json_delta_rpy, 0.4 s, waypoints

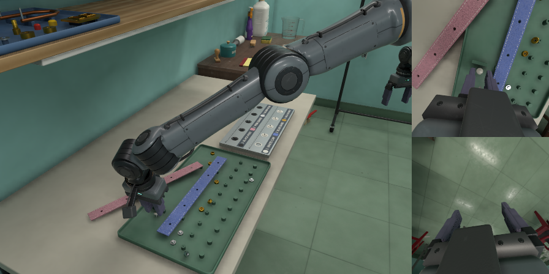R 527 -268 46, 0 0 -100, 0 -100 0, 94. L 113 834 42, 24 -17 -96, -57 -82 0, 25. Base. Camera -502 835 627, 83 -19 -52, -23 -97 -1

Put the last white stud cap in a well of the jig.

{"right": {"position": {"x": 0.1, "y": 0.0, "z": 0.1}}, "left": {"position": {"x": 1.3, "y": 0.0, "z": -19.3}, "rotation": {"roll": 0.0, "pitch": 0.0, "yaw": 2.0}}}
